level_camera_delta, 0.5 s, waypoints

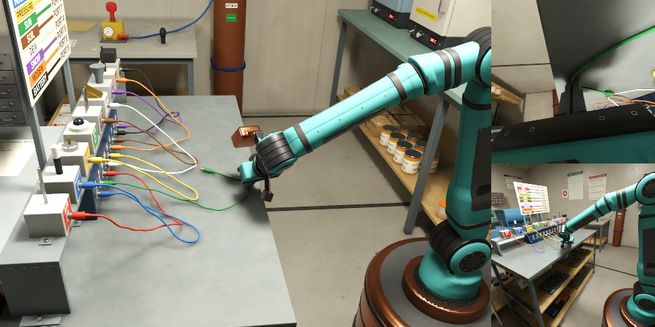R 40 703 1092, -25 77 59, -92 0 -40, 2. Base. Camera 1521, 2 51 86, 100 -4 0

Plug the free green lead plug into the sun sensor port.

R515501490499493500498 B500500500
